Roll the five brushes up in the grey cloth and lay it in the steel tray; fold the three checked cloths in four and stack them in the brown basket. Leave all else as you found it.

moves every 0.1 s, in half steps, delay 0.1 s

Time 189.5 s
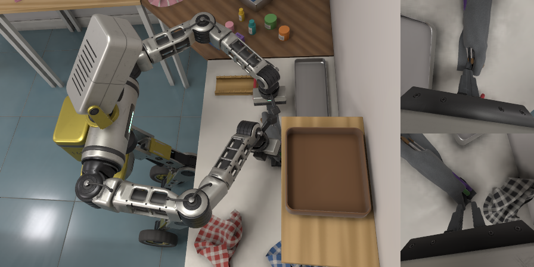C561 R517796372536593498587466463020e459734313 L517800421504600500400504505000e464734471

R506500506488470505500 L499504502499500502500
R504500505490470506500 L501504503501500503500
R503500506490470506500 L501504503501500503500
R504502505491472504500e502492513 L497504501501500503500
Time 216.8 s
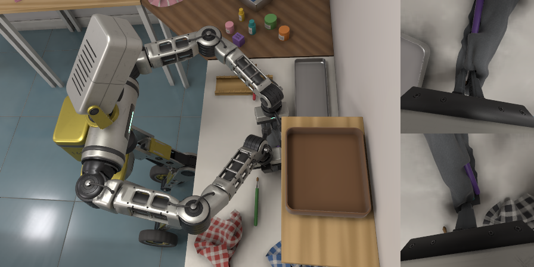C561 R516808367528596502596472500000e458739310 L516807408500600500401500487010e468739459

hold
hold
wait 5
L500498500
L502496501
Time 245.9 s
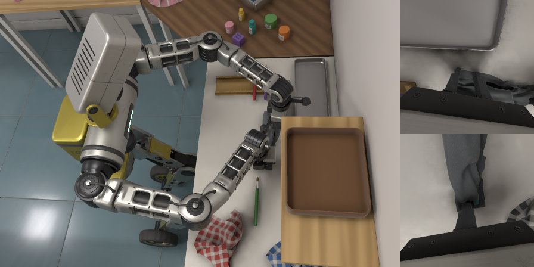C561 R504808369504600501599496490000e458742313 L525808413501600500473500404032e468742457

hold
R499508497 L500508500500500500495
hold
hold
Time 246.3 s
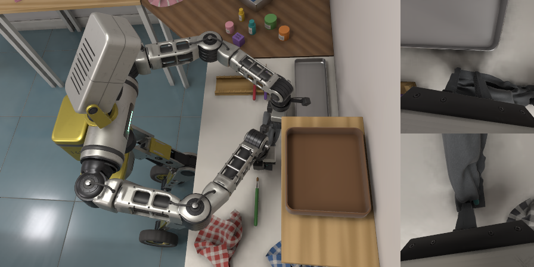C561 R504808369504600501599496490000e458742313 L525808413501600500473500404030e468742457

hold
L500508500502500501496
hold
hold
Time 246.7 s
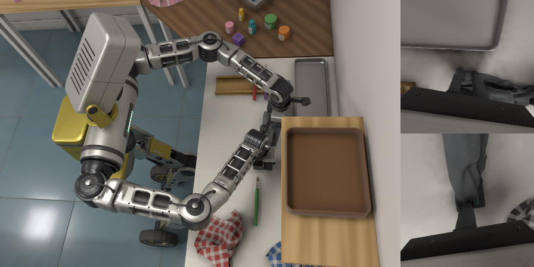C561 R504808369504600501599496490000e458742312 L525808413501600500473500404023e468742456

hold
R499506497 L502506501500500500496
hold
L501508503
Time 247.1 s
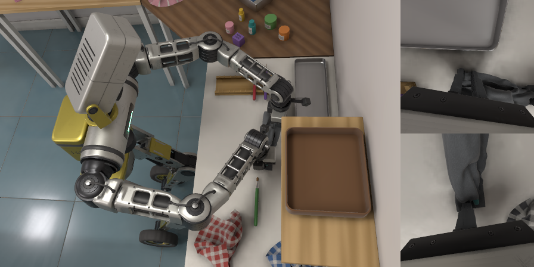C561 R504808369504600501599496490000e458742312 L525808413501600500473500404019e468742456

hold
L499508502500500500496
hold
R499508497
hold
R499506497 L500508500502498501495
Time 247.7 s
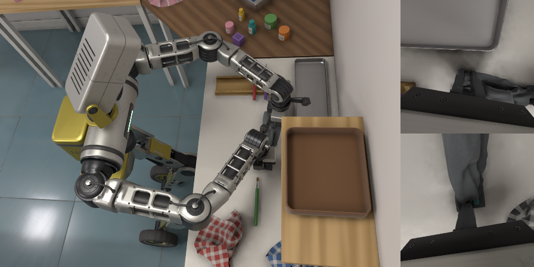C561 R504808369504600501599496490000e458742312 L525808413501600500473500404015e468742457

hold
hold
hold
L499508502500500500497
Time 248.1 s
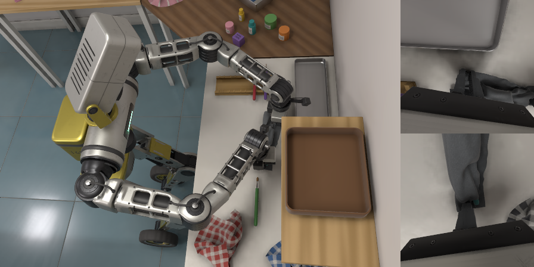C561 R504808369504600501599496490000e458742312 L525808413501600500473501404011e468742456

hold
hold
hold
L499508502499500502497
L499510502499500502504
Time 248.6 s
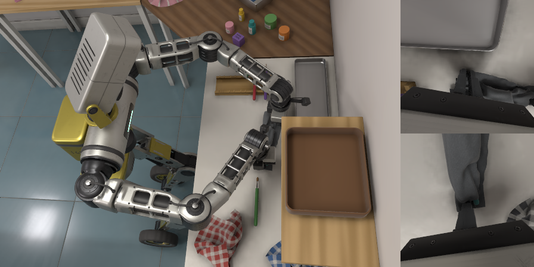C561 R504808369504600501599496490000e458742312 L525808413501600500473500404008e468742457

L500508500502500501490
hold
R499508497
L501510503
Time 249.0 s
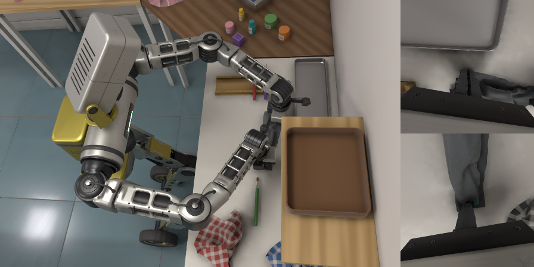C561 R504808369504600501599496490000e458742312 L525808413501600500473501404005e468742456

hold
L499508502
hold
hold
R499506497
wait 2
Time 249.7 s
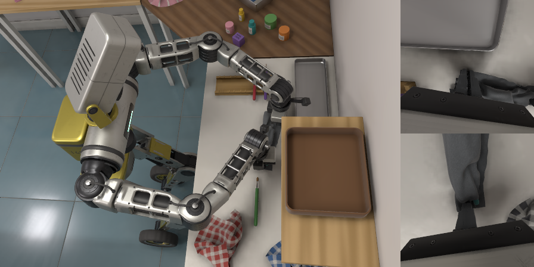C561 R504808369504600501599496490000e458742312 L525808413501600500473501404005e468742456

L500502500500500500500
L499502502
L497496501
L494488499499500497500
L494480499
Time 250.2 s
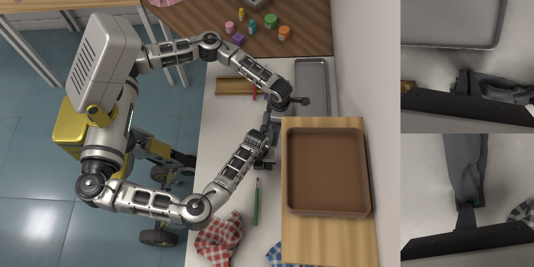C561 R504808369504600501599496490000e458742312 L524808413501600500473501404005e468742457

L492478498499500497500
L491478495499500497500
L490478497499500497500
L489478498499500497500
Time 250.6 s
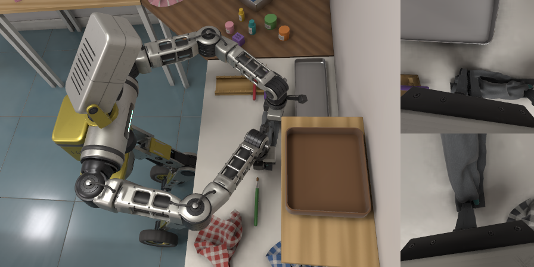C561 R504808369504600501599496490000e458742312 L522802412504600500473501404005e467739461

L488480497500500496500
L485484498499498495500
L483484497
L483484497499498497500
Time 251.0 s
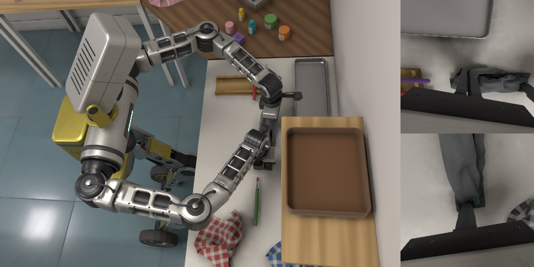C561 R504808369504600501599496490000e458742312 L519799412508600499474501403005e466738464

L484484495500498496500
L484484495499498495500
L485484498
L485486498499498497500
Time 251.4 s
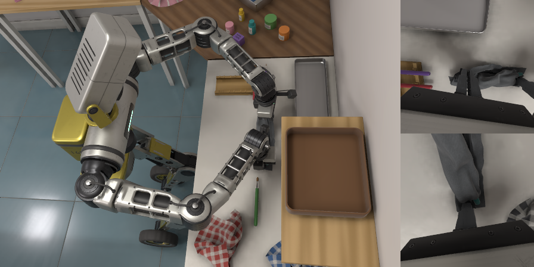C561 R504808369504600501599496490000e458742312 L516795411511599498476501403004e465736468

L488488497500498496500
L492490498
L495494497
L498498499
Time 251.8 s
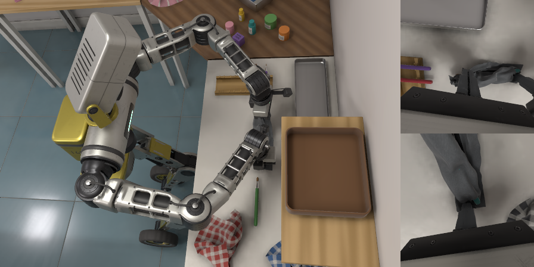C561 R504808369504600501599496490000e458742312 L513792410513599499477502403002e464735470

hold
hold
L497502501
L494502499
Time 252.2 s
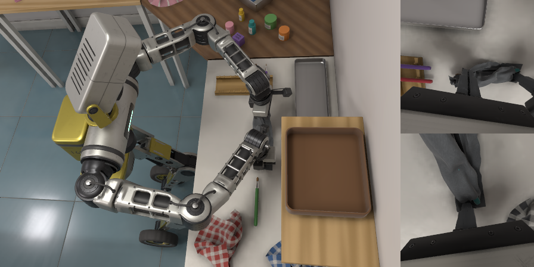C561 R504808369504600501599496490000e458742312 L513792410513599499476502403002e464735470

L489502498499498497500
L484502500e496492511
L481504501499498497500
L479504500498496499500
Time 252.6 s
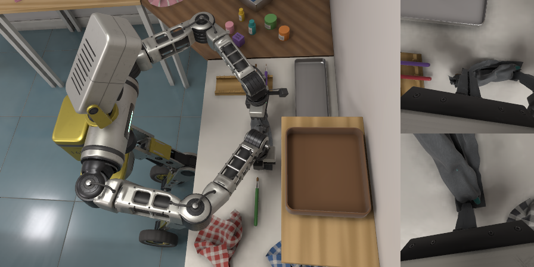C561 R504808369504600501599496490000e458742312 L510793410515599498478502403002e464734472

L477504500498496499500
L477504500499496497500
L477504500
L477506500500498500500
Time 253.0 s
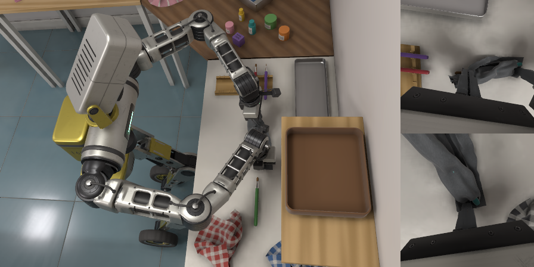C561 R504808369504600501599496490000e458743312 L504793410517599498481501402002e462735475

L479508500499496497500
L480512498499496497500
L480514498498496499500
L482516499498494499500
